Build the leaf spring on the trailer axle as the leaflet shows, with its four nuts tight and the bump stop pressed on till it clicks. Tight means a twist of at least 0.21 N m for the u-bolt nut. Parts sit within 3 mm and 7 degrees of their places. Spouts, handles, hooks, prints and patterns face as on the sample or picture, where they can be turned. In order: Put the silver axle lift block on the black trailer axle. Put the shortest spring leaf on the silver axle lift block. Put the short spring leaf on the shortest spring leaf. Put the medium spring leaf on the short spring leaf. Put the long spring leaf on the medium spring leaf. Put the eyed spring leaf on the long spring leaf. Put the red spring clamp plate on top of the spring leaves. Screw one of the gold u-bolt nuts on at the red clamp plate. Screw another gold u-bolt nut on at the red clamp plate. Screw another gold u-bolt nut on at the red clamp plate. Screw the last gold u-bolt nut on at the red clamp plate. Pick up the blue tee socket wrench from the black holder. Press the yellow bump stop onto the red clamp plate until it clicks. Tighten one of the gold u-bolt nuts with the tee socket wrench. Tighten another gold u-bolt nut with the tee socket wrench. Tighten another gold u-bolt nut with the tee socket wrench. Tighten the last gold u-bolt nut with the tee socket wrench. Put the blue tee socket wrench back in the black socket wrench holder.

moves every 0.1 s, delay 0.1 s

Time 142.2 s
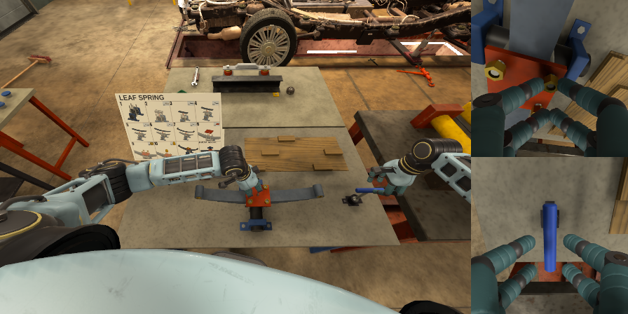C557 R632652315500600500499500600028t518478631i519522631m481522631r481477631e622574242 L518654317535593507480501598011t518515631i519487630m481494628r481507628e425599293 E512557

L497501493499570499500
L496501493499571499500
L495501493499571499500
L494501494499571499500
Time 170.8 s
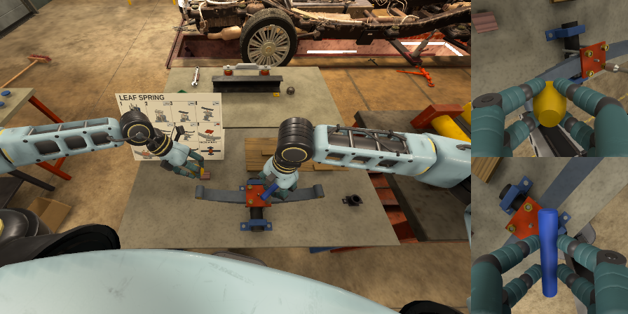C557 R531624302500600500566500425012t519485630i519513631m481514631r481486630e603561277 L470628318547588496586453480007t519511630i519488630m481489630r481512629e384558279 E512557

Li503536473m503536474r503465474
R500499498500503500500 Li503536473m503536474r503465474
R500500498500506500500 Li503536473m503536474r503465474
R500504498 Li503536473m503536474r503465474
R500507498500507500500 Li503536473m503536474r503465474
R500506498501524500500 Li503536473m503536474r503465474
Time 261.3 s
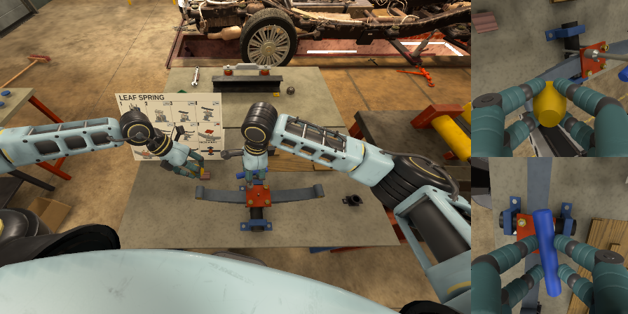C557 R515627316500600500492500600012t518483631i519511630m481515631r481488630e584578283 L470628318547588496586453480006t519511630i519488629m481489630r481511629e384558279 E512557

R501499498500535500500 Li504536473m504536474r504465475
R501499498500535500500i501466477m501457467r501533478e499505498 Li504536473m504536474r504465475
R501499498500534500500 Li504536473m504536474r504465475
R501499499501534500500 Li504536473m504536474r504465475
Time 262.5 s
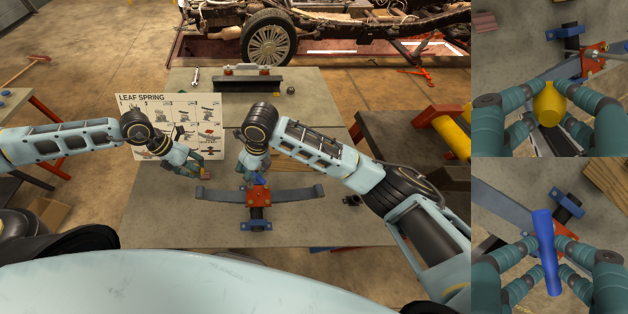C557 R515627316500600500580500561012t518483631i519511630m481516631r481488630e582585280 L471628318547588496586453480006t519511630i519488629m481489630r481511629e384558279 E512557

R501499498500513500500e501500500 Li504536473m504536474r504465475
R501499498500512501500 Li504536473m504536474r504465475
R501499498500512501500 Li504536473m504536474r504465475
R501499499500513500500i501467478m501457467r501533479 Li504536473m504536474r504465475
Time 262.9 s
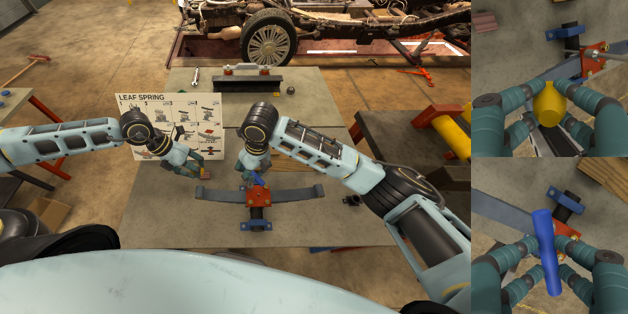C557 R515626316500600500587500550012t518483631i519510630m481516631r481488630e582585280 L471628318547588496586453480006t519511630i519488629m481489630r481511629e384558279 E512557

R501499499500513500500 Li504536473m504536474r504465475
R500499498500513500500 Li504536473m504536474r504465475
R500499498500513500500 Li504536473m504536474r504465475
R501499498501513500500 Li504536473m504536474r504465475
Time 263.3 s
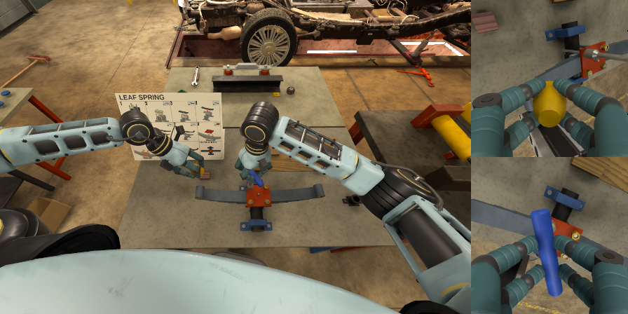C557 R516626316500600499592500538012t518482631i519510630m481516631r481488630e581586280 L471628318547588496586453480006t519511630i519488629m481489630r481511629e384558279 E512557

R501499498501513500500 Li504536473m504536474r504465475
R501499498500513500500 Li504536473m504536474r504465475
R501499499500513500500 Li504536473m504536474r504465475
R500499499500513501500 Li504536473m504536474r504465475
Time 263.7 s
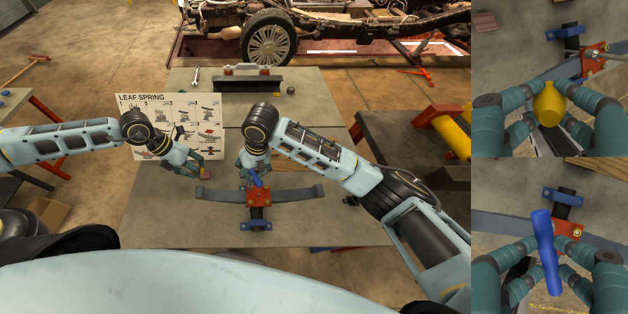C557 R516626316500600500597500526012t518482631i519510630m481516631r481488630e581587279 L471628318547588496586453480006t519511630i519488629m481489630r481511629e384558279 E512557

R501499498500514501500 Li504536473m504536474r504465475
R501499498500521500500 Li504536473m504536474r504465475
R501498498500524500500 Li504536473m504536474r504465475
R500492498500514500500 Li504536473m504536474r504465475
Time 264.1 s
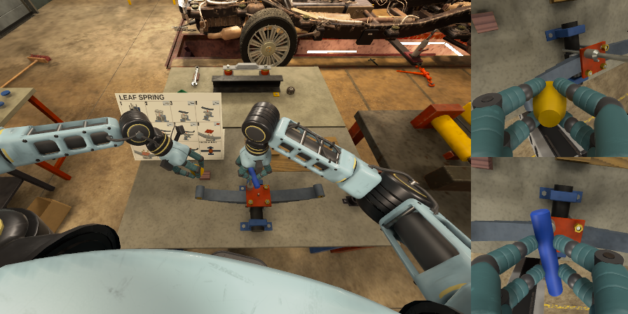C557 R516626316500600500600500509012t518482631i519510630m481516631r481488630e580588278 L471628318547588496586453480006t519511630i519488629m481489630r481511629e384558279 E512557

R500487498500496500500i501469480r501531480 Li504536473m504536474r504465475
R501499498500499500500 Li504536473m504536474r504465475
Ri500465474m500458472r500534476 Li504536473m504536474r504465475
Li504536473m504536474r504465475
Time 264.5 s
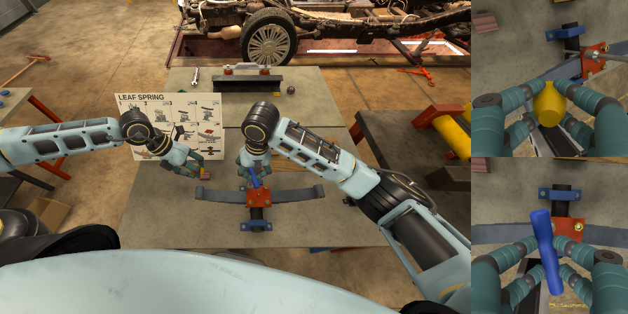C558 R516626315500600499600500506012t517482631i519510630m481517631r481489630e580588277 L470628318547588496586453480006t519511630i519488629m481489630r481511629e384558278 E512557

Lt497477488i504536473m504536474r504465475
Li504536473m504536474r504465475
R501499499500498500500 Li504536473m504536474r504465475
R501499499501488500500 Li504536473m504536473r504465475
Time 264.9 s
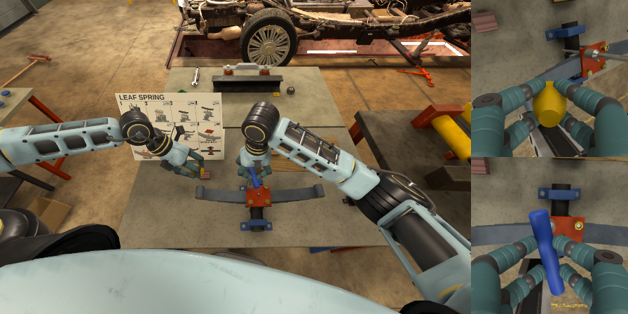C557 R516626316500600499600500505012t517482631i519510630m481517631r481489629e580589278 L471628318547588496586453480007t518511630i519489629m481489630r481511629e384558279 E512557

R501497498501481500500e504492504 Li504536473m504536473r504465475
R501490498501484501500e506486507 Li504536473m504536474r504465475
R501485499500487501500e506482509 Lt498477487i504536473m504536474r504465475
R501487499500478500500e505482509 Li504536473m504536474r504465475
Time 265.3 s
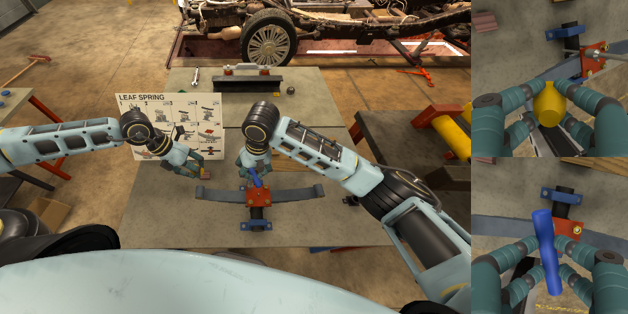C557 R516625316500600500598500522011t518483631i519511630m481516631r481489630e581587279 L471628318547588496586453480007t518511630i519489629m481489630r481511629e384558279 E512557

R500493499500465500500e504485507 Li504536473m504536474r504465475
R500497499500455500500e504487506 Li504536473m504536473r504465475
R501498499500451500500 Li504536473m504536473r504465475
R501498499500449500500 Li504536474m504536474r504465475
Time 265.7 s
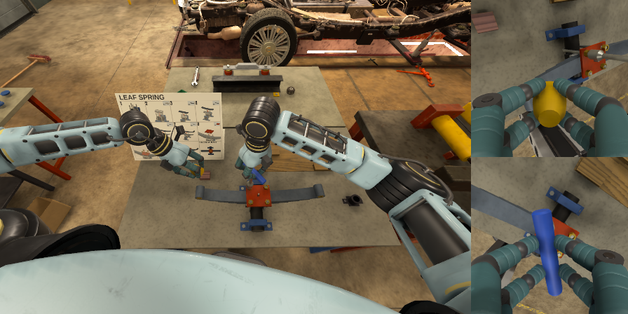C557 R516623316500600500581500559011t518483630i519511630m481516631r481489630e583581282 L471628318547588496586453480007t518511630i519489629m481489630r481511629e384558279 E512557

R501498500500449500500 Li504536473m504536474r504465475
R500499500499449500500 Li504536473m504536473r504465475
R500499500499454500500 Li504536473m504536473r504465475
R501499499500469500500 Li504536473m504536474r504465475
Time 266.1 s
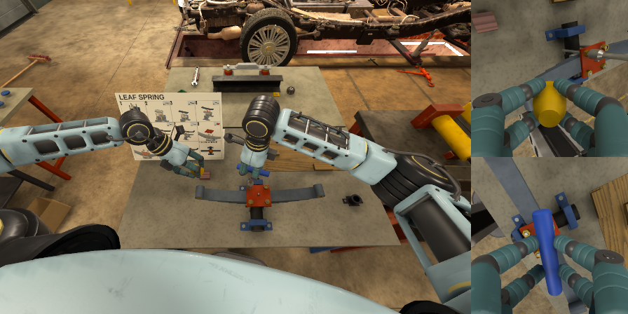C557 R515623316500600500535500594011t518483630i519511630m481516631r481489630e584578283 L471628318547588496586453480007t518511630i519489629m481489630r481511629e384558279 E512557

Li504536473m504536474r504465475
Li504536473m504536474r504465475
R501498498 Li504536473m504536473r504465475
R501498498500499500500 Li504536473m504536473r504465475
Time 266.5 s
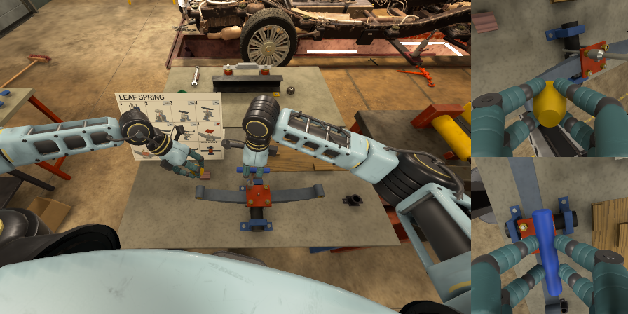C557 R516623316500600500515500599011t518483630i519511630m481516631r481489630e584577283 L471628318547588496586453480007t518511630i519489629m481489630r481511629e384558279 E512557

Li504536473m504536474r504465475
R500499499 Li504536473m504536474r504465475
Li504536473m504536474r504465475
Li504536473m504536473r504465475
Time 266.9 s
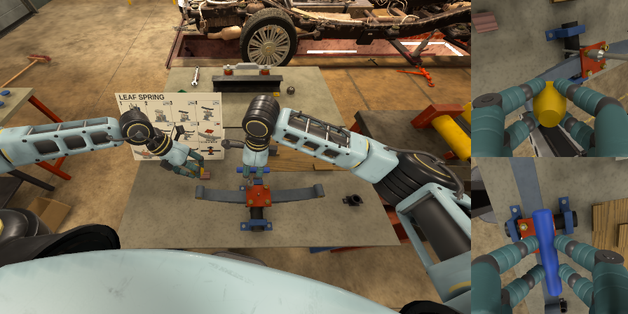C557 R516622316500600500514500599011t518483630i519511630m481516631r481489630e584577283 L471628318547588496586453480007t518511630i519489629m481489630r481511629e384558279 E512557

R501501498500507500500 Li504536473m504536473r504465475
R502505498500515500500 Li504536473m504536474r504465475
R502508498500516500500 Li504536473m504536474r504465475
R501510499500511500500 Li504536473m504536474r504465475
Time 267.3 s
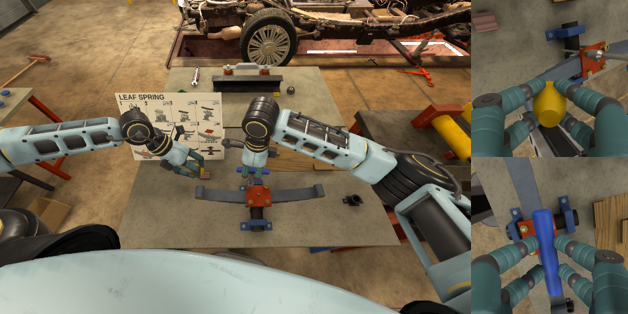C557 R516624316500600500524500597011t518483630i519511630m481516631r481489630e584577283 L471628318547588496586453480007t518511630i519489629m481489630r481511629e384558279 E512557

R501508499500513500500 Li504536473m504536473r504465475
R500504498500520500500e499504498 Li504536473m504536473r504465475
R501501498501528500500e499504498 Li504536473m504536474r504465475
R500499498501532500500t500529485i500463472m500458471r500535475 Li504536473m504536474r504465475
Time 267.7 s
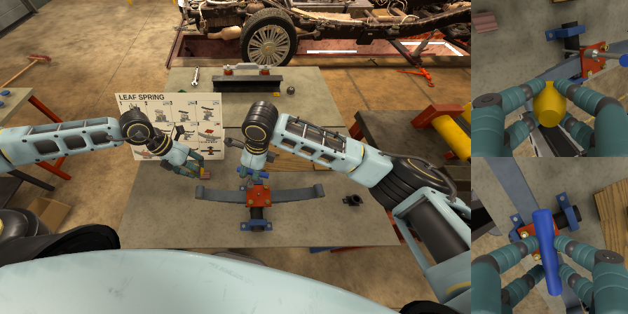C557 R516626316500600500542500591012t518483631i519511630m481517631r481489630e584579282 L471628318547588496586453480007t518511630i519489629m481489630r481511629e384558279 E512557

R501499498501534501500 Li504536473m504536474r504465475
R501499499500499500500t502531484i500466475m500455470r500531478 Li504536473m504536473r504465475
Ri500469476m500453469r500528480 Li504536473m504536473r504465475
Li504536473m504536474r504465475
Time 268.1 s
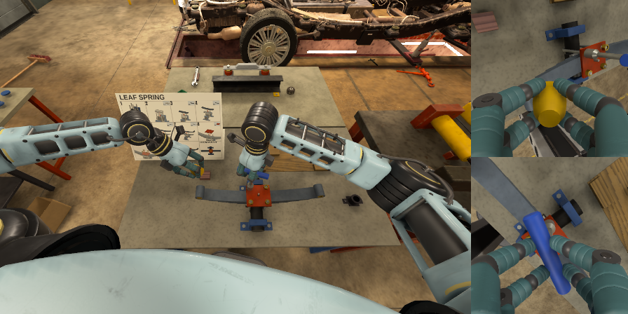C557 R516626316500600500556500583011t515480631i519508630m481520632r481492628e583581282 L471628318547588496586453480007t518511630i519489629m481489630r481511629e384558279 E512557

Li504536473m504536474r504465475
Ri500467475r500530479 Li504536473m504536473r504465475
Li504536473m504536473r504465475
R501499499500505500500 Li504536473m504536474r504465475
R501499499500508500500 Li504536473m504536474r504465475
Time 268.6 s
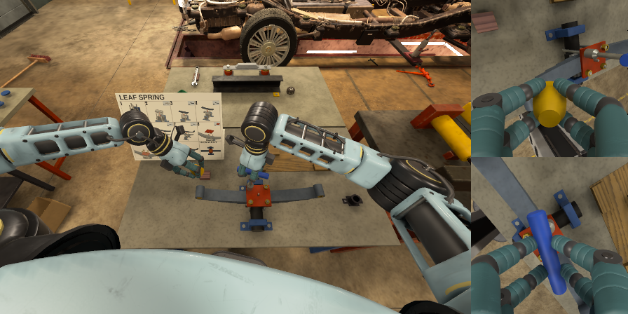C557 R516626316501600500550500586011t517481631i519509630m481519632r481491629e583580282 L471628318547588496586453480007t518511630i519489629m481489630r481511629e384558279 E512557

R501499499500510501500 Li504536473m504536473r504465475
R501499499501512501500 Li504536473m504536473r504465475
R501499499501513500500 Li504536473m504536474r504465475
R501499499500499500500t503532483i500469477m500454468r500529480 Li504536473m504536474r504465475
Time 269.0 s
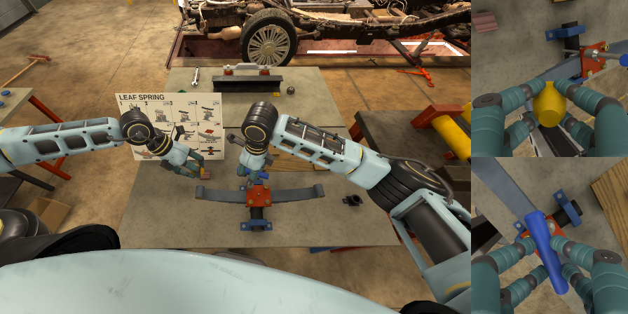C557 R516626316500600500557500582011t516480631i519508629m481520632r481492628e583581282 L471628318547588496586453480007t518511630i519489629m481489630r481511629e384558279 E512557

Li504536473m504536473r504465475
Li504536473m504536473r504465475
Li504536473m504536473r504465475
Li504536473m504536474r504465475
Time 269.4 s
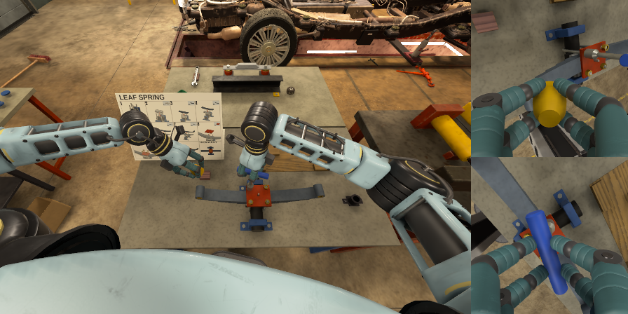C557 R516626316501600500553500585011t517481631i519508629m481519632r481492628e583581282 L471628318547588496586453480007t518511630i519489629m481489630r481511629e384558279 E512557

R501499498500502500500 Li504536473m504536474r504465475
R501499498500492501500 Li504536473m504536473r504465475
R501498499501481501500 Li504536473m504536473r504465475
R501491499501481501500 Li504536473m504536473r504465475
R501484498500487501500i500466476m500456468r500531479 Li504536473m504536474r504465475
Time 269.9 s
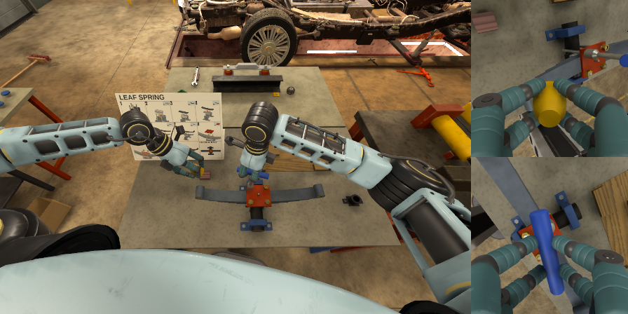C557 R516626316500600500541500591011t518483631i519510630m481517632r481490629e583580282 L471628318547588496586453480007t518511630i519489629m481489630r481511629e384558279 E512557

R503484498500475501500 Li504536473m504536474r504465475
R507490498500456500500 Li504536473m504536473r504465475
R510495498500439500500 Li504536473m504536473r504465475
R511498499500431500500e511485502 Li504536473m504536473r504465475
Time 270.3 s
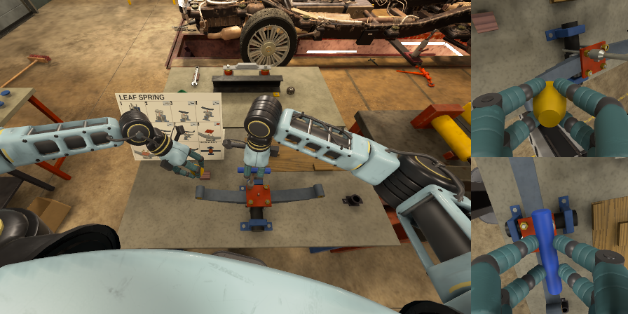C557 R517622316500600500507500600011t518483631i519510630m481516632r481489629e585577283 L471628318547588496586453480007t518511630i519489629m481489630r481511629e384558279 E512557

R511498499500428500500e510484502 Li504536473m504536474r504465475
R511499499500428500500e511484501 Li504536473m504536474r504465475
R511499498500428500500 Li504536473m504536473r504465475
R511499498500428499500 Li504536473m504536473r504465475
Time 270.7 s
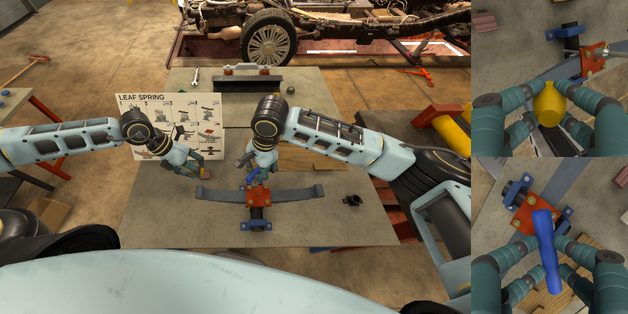C557 R520622316499600500431499572011t519483631i519510630m481516632r481489629e589573283 L471628318547588496586453480007t518511630i519489629m481489630r481511629e384558279 E512557

R511498498500427499500 Li504536474m504536474r504465475
R511498498500427499500 Li504536474m504536474r504465475
R511499498500427500500 Li504536473m504536473r504465475
R511499499500427500500 Li504536473m504536473r504465475
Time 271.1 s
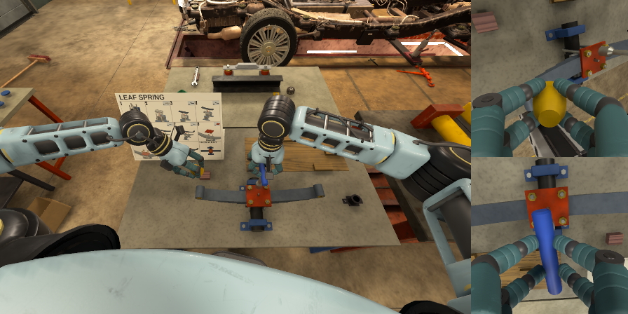C557 R523622316500600500400500496011t519483631i519510630m481516631r481489629e592569282 L471628318547588496586453480007t518511630i519489629m481489630r481511629e384558279 E512557

R511499499500427499500 Li504536473m504536473r504465475
R511499498500427499500e507489499 Li504536474m504536474r504465475
R511498498500428499500e509487498 Li504536474m504536474r504465475
R511499498500428500500 Li504536474m504536474r504465475
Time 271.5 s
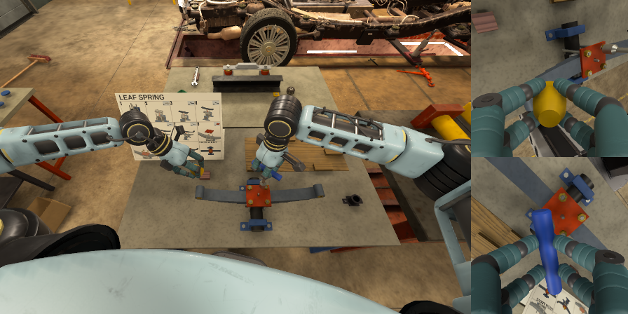C557 R527622316500600500437500422011t519483631i519510630m481516631r481489629e595566282 L470628318547588496586453480007t518511630i519489629m481489630r481511629e384558279 E512557

R510498499500428500500 Li504536473m504536473r504465475
R511499498500430500500 Li504536473m504536473r504465475
R508498499500448500500 Li504536474m504536474r504465475
R505499498500471500500 Li504536474m504536474r504465475
